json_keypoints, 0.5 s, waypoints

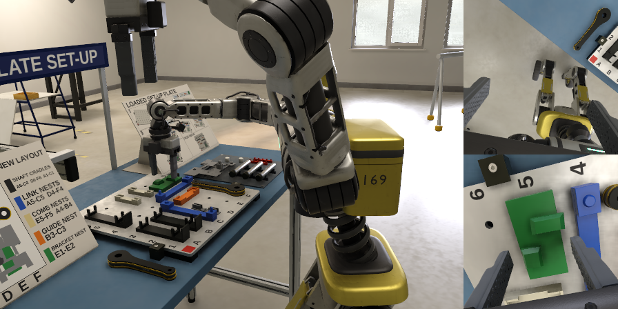R 466 -384 931, 0 0 -100, -92 40 0, 66. L 334 226 1313, 0 0 -100, 0 -100 0, 110. Base. Camera 150 864 1403, 7 -95 -31, -100 -6 -4
{"right": {"points": [465.2, -383.7, 1051.3, 504.9, -401.5, 931.5, 426.1, -366.9, 931.1]}, "left": {"points": [334.0, 226.2, 1433.3, 334.0, 161.0, 1313.4, 334.1, 291.0, 1313.2]}, "base": [0.0, 0.0, 0.000]}

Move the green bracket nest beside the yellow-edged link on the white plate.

{"right": {"points": [465.3, -383.7, 1022.6, 505.0, -401.7, 902.8, 426.3, -367.0, 902.4]}}
